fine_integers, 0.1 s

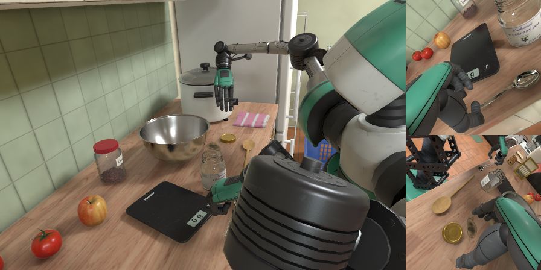R 315 -581 150, -1 -1 -100, 2 100 -1, 87, tips 15 -5 124, 21 96 127, 4 98 126, -13 98 122, -28 98 106. L 351 -56 45, 6 -2 -100, -94 35 -6, 13, tips 17 -27 106, 18 -66 108, 6 -43 75, -10 -40 66, -21 -39 60. Camera 365 471 525, 5 -90 -44, -100 -3 -6
31513,-58071,14979,-260,-31363,130,8708,1462,-485,12422,2075,9630,12697,355,9816,12561,-1285,9802,12191,-2782,9831,10550,35068,-5604,4494,-17701,25488,-768,1266,1727,-2715,10618,1755,-6630,10781,604,-4332,7461,-1006,-4033,6612,-2093,-3877,5974

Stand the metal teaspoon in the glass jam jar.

31508,-58081,14960,-246,-31365,125,8692,1470,-466,12427,2124,10032,12538,350,9810,12566,-1281,9822,12188,-2775,9852,10578,34976,-5716,3962,-17697,25506,-759,1273,1723,-2696,10625,1727,-6609,10799,593,-4412,7393,-1019,-4048,6628,-2060,-3872,5972
